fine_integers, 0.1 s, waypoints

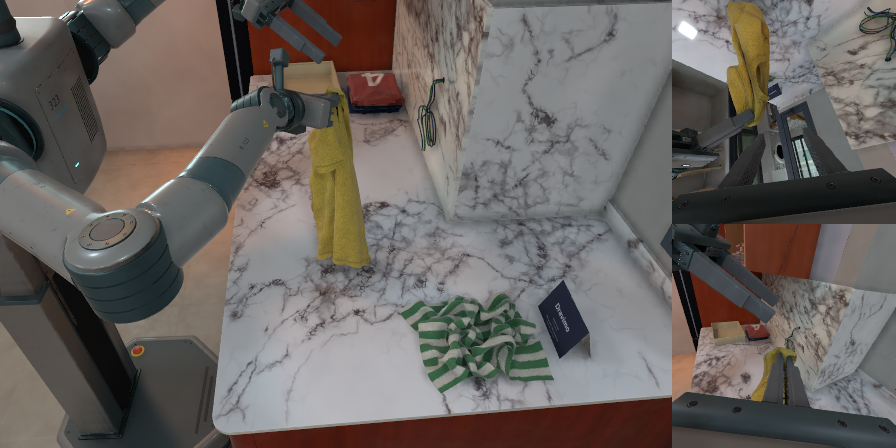R 640 6 481, 46 82 -34, 87 -48 1, 4. L 635 87 557, 77 -35 -54, 46 88 8, 68. Base. Camera 612 -910 959, 3 75 -66, 100 -5 -1
63964,616,48097,-18832,-11142,-13210,363,63502,8689,55656,5610,20693,-1950,6834,0,0,0

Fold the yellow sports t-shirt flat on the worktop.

63690,467,53313,-18941,-12426,-12028,0,60596,15085,54905,6936,19647,-3603,6834,-12,-54,-2
